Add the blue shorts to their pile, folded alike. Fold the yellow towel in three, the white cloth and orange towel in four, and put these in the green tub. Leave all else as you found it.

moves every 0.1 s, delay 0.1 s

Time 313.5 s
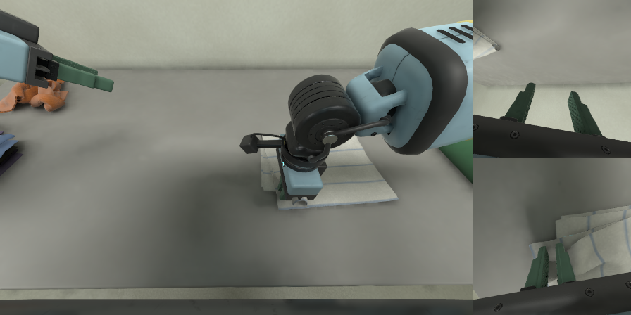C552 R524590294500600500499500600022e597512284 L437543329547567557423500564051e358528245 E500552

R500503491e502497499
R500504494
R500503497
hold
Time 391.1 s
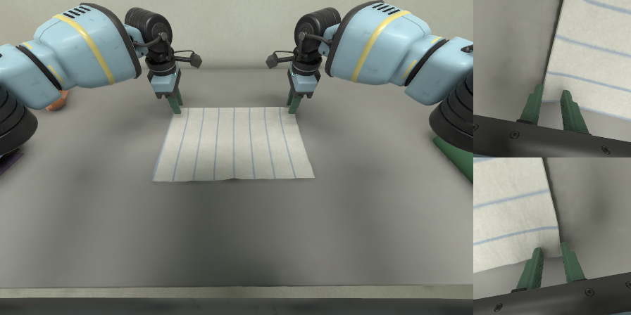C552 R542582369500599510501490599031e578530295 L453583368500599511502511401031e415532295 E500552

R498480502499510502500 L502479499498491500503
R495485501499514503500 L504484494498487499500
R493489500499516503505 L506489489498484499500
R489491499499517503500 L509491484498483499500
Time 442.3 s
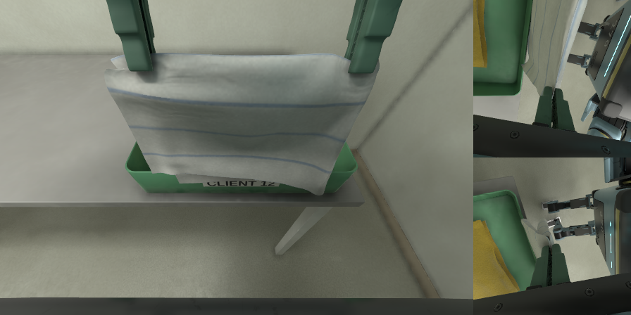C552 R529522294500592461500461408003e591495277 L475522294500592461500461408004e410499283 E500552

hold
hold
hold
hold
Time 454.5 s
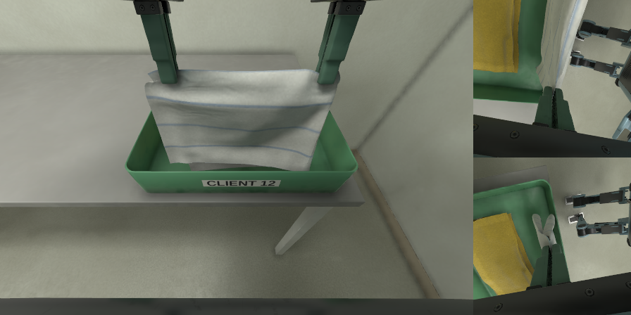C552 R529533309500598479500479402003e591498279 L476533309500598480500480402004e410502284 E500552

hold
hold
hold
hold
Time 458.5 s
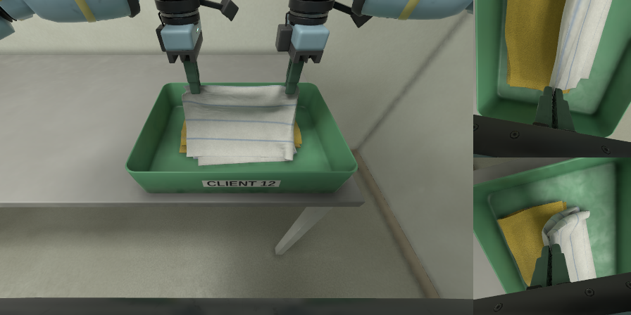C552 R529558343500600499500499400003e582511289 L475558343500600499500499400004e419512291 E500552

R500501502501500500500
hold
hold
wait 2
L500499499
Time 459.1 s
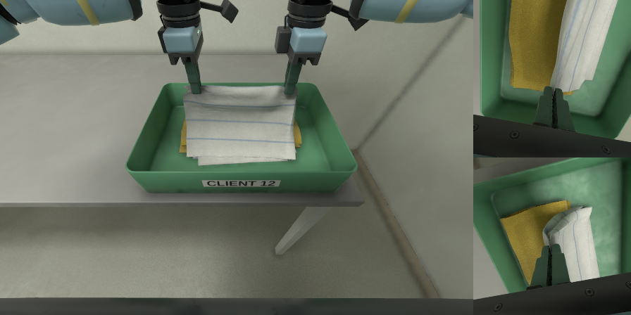C552 R529558344500600500500500400003e582511289 L476558344500600500500500400004e419513291 E500552

R500500500
hold
hold
R500505505 L500505505
R500511511 L500510511
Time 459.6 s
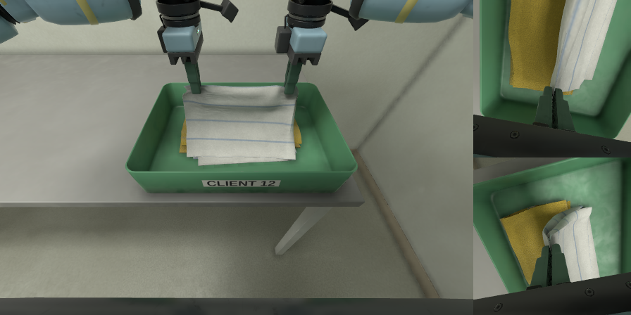C552 R529559345500600500500500400003e581511289 L475559345500600500500500400004e419513292 E500552

R500517516 L501517516
R500521519 L500521519
R500523519501500500500 L500523520
R500524519 L500524519501500500500
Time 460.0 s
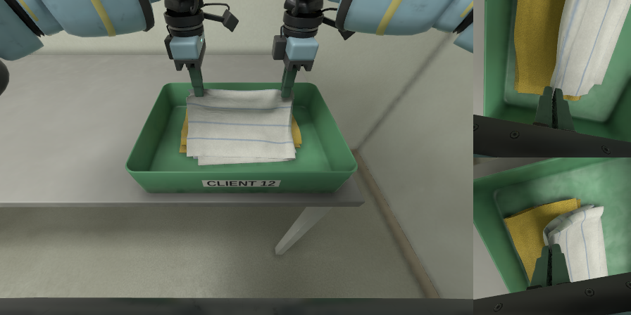C552 R529566351500600499500499400003e577517292 L476566351500600499500499400004e424518294 E500552

R500524518503500500500 L500525517503500500500
R500525517504500500500 L499525517504500500500
R499525515504500500500 L500525516504500500500
R500525514504500500500 L500525515504500501500
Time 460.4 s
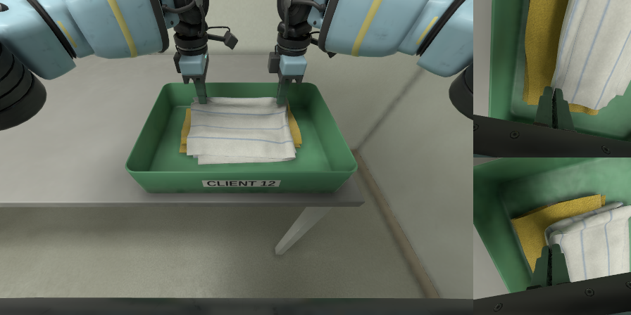C552 R529576358500600503500503400003e573523294 L476576358500600503500503400004e428525296 E500552

R500521511 L500520511
R500515507502500500500 L500514507502500500500
R500507504 L500507503
hold
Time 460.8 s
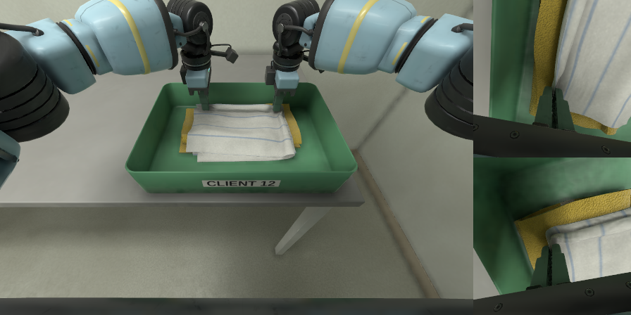C552 R529584362500600507500507400003e572526295 L476584362500600507500507400004e429528296 E500552

hold
hold
R500495495 L500495496
R500489489499500500500 L500488490499500500500
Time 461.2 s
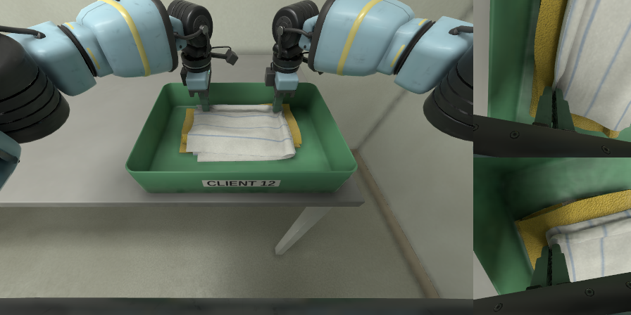C552 R529584362500600507500507400003e573526295 L476584362500600507500507400004e428528296 E500552

R500481483497500500500 L500481483497500500500
R500477480496500500500 L500477479496500500500
R500476478496500500500e510482494 L500476478496500500500
R501475478497500500500 L500475478496500500500e489483494
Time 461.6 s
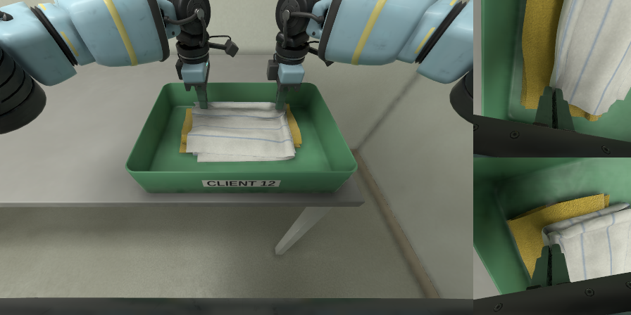C552 R528575354500600502500502400003e577520293 L476574354500600502500502400004e423522295 E500552

R501475478497500500500 L501475477496500500500
R500475478497500500500 L500475478497500500500
R500476478496500500500 L500476478497500500500
R500475479497500500500 L500475478497500500500
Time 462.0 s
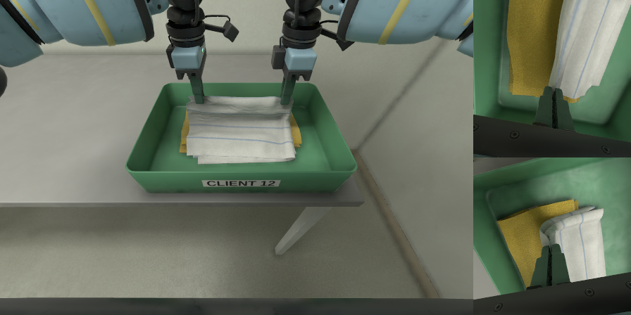C552 R529564344500600498500498400003e582513290 L476564344500600498500498400004e419516292 E500552

R500475479497500500500 L500475478497500500500
R500476479497500500500 L500476479497500500500
R500481484497500500500 L500481484497500500500
R500487489 L500487489
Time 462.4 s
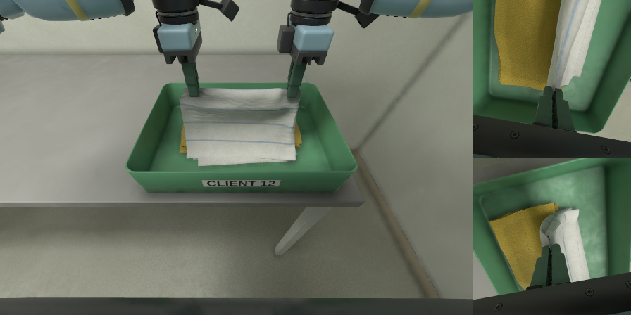C552 R529554336500600494500494400003e585508287 L476554336500600494500494400004e416511290 E500552

R500493495 L500494494
L500498498499500500500
hold
R500501500
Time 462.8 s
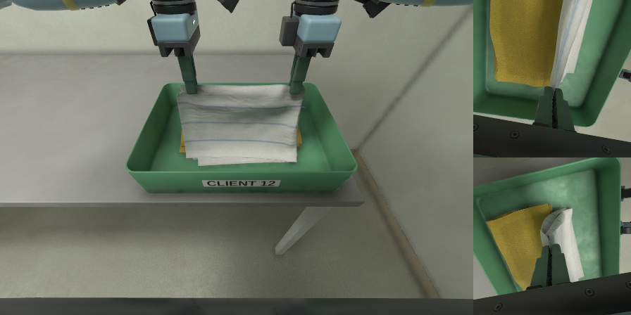C552 R529552335500600493500493400003e585507287 L476552334500600493500493400004e416510290 E500552

hold
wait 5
R500505503 L500505503501500500500
R500511506501500500500 L500511506502500500500
R500518509502500500500 L500518510502500500500
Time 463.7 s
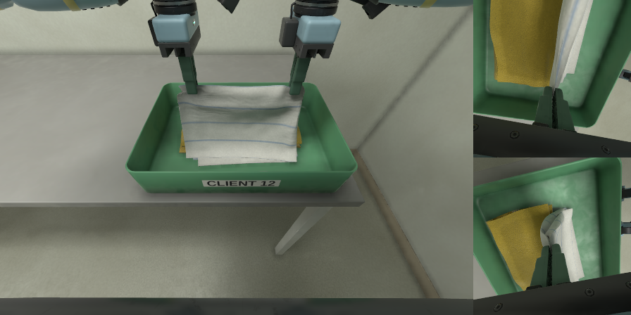C552 R529555336500600494500494400003e585509287 L476555336500600494500494400004e416511290 E500552

R500521511503500500500 L500522511503500500500
R500523511503500500500 L500523511503500500500
R500524511503500500500 L500524511502500500500
R500524511503500500500 L500524511502500500500e502508503
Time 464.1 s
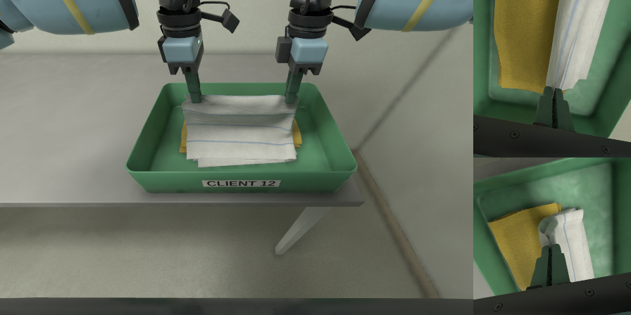C552 R529563340500600497500497400003e585513289 L476563340500600497500497400004e416516292 E500552

R500524512 L500524512502500500500
R500522513 L500521513502500500500
R500522515 L500522515
R500520516501500500500 L499521517
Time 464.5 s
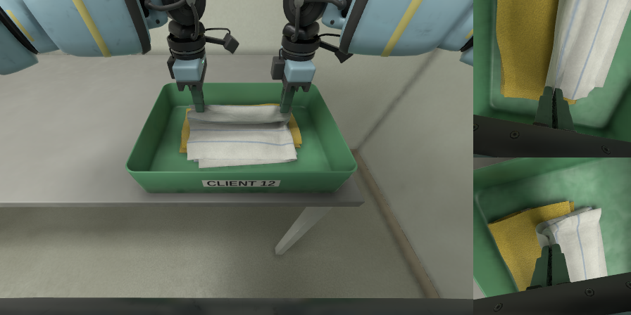C552 R529573345500600499500499400003e582518291 L476573345500600500500500400004e418520293 E500552

R500519517 L499520518
R500518519502500500500 L500517518502500500500
R500516520503500500500 L500515519503500500500
R500512516503500500500 L500512517503500500500
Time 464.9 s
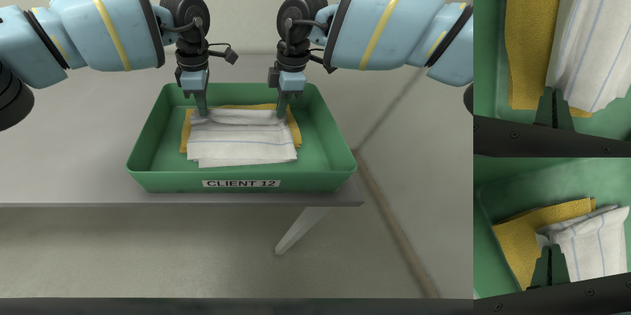C552 R529581353500600501500501400003e578524294 L476581353500600501500501400004e423525295 E500552

R500507512 L500508512
R500504506 L500504506
hold
hold
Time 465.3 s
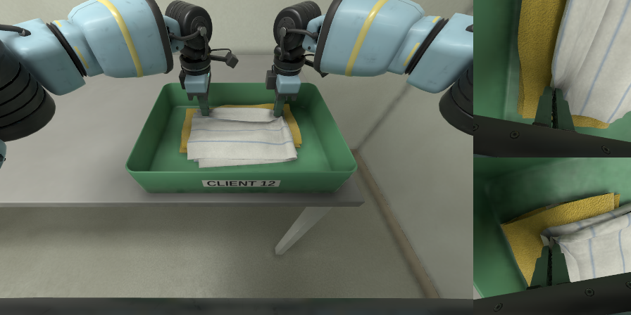C552 R529584357500600503500503400003e576525294 L476584357500600503500503400004e425527296 E500552

hold
R500500504 L500500503
R500500506 L500500506
R500501504
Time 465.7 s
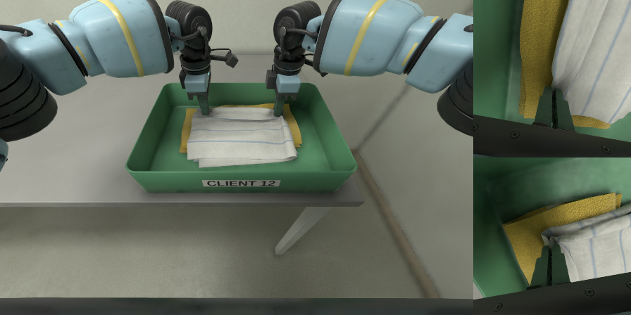C552 R529584358500600503500503400003e574525295 L476584358500600503500503400004e427527296 E500552

hold
hold
hold
R500501501500500500523 L500500501500500500522
hold
